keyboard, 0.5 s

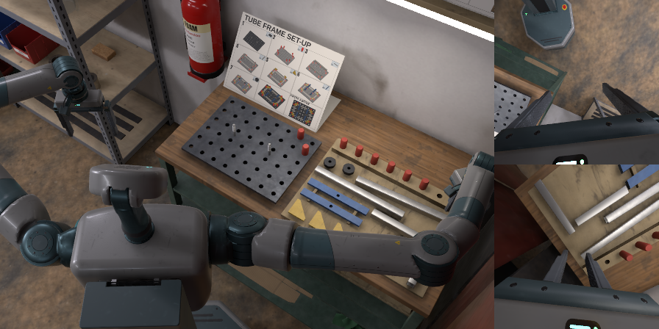R 591 1382 751, 0 100 0, -24 0 97, 44. L -512 1272 1006, 0 100 0, -100 0 -2, 128. Base. Camera 1510, -2 82 56, 100 2 0

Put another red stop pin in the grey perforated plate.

R> a28 f9 w116 q9
